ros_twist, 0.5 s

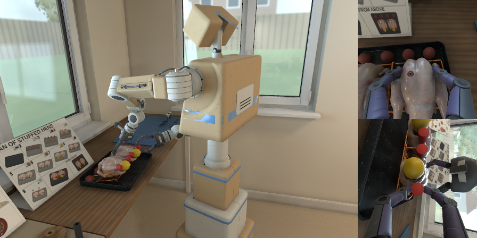R 436 101 92, 59 77 -24, 18 16 97, 21, tips 0 -19 146, 0 19 146. L 514 186 92, 53 17 -83, 32 -95 1, 61, tips 0 39 145, 0 -38 146. Base. Camera -462 961 659, 55 -77 -32, -82 -58 -3

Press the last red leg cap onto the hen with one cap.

right_twist: {linear: {x: -0.018, y: -0.006, z: 0.004}, angular: {x: 0.00, y: 0.00, z: 0.00}}
right_gripper: {position: 0.007}
right_thumb: {thumb_x: 0.000, thumb_y: -0.007, thumb_z: 0.002}
right_index: {index_x: 0.000, index_y: 0.009, index_z: 0.003}
left_twist: {linear: {x: 0.001, y: 0.000, z: 0.000}, angular: {x: 0.00, y: 0.00, z: 0.00}}
left_gripper: {position: 0.046}
left_thumb: {thumb_x: 0.000, thumb_y: 0.000, thumb_z: 0.000}
left_index: {index_x: 0.000, index_y: 0.000, index_z: 0.000}
cmd_vel: {linear: {x: 0.000, y: 0.000}, angular: {z: 0.000}}
